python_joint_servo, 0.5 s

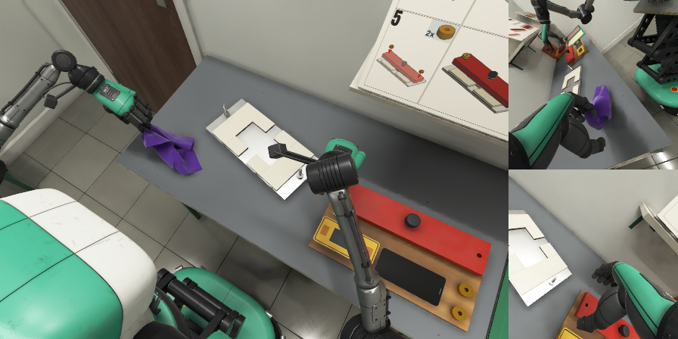R joints 68 41 -31 115 48 -103 36, 554 -188 169, -2 -1 -100, 100 9 -2, 80, tips 15 -1 125, 21 94 125, 4 94 126, -13 95 122, -27 92 108. L joints 43 81 -18 98 119 -89 -71, 456 368 112, 4 -1 -100, -8 100 -1, 45, tips 15 -17 124, 21 -77 126, 4 -77 125, -13 -77 121, -27 -80 109. Torso joints 150. Base. Camera 250 -245 783, 33 31 -89, 52 -85 -10
right.servo_j([1.194, 0.724, -0.534, 2.009, 0.846, -1.795, 0.636])
right.gripper.move(0.080)
right.move_thumb(0.015, -0.001, 0.125)
right.move_index(0.021, 0.094, 0.125)
right.move_middle(0.004, 0.094, 0.126)
right.move_ring(-0.013, 0.095, 0.122)
right.move_little(-0.027, 0.092, 0.108)
left.servo_j([0.751, 1.407, -0.308, 1.715, 2.069, -1.546, -1.245])
left.gripper.move(0.045)
left.move_thumb(0.015, -0.017, 0.124)
left.move_index(0.021, -0.077, 0.126)
left.move_middle(0.004, -0.077, 0.125)
left.move_ring(-0.013, -0.077, 0.121)
left.move_little(-0.027, -0.080, 0.109)
torso.move(0.150)
base.move(0.000, 0.000, 0.000)

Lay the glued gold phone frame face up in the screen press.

right.gripper.move(0.070)
right.move_thumb(0.015, -0.010, 0.124)
right.move_index(0.015, 0.105, 0.124)
right.move_middle(0.006, 0.045, 0.087)
right.move_ring(-0.011, 0.044, 0.094)
right.move_little(-0.022, 0.050, 0.101)
left.move_thumb(0.015, -0.016, 0.124)
left.move_little(-0.028, -0.080, 0.109)
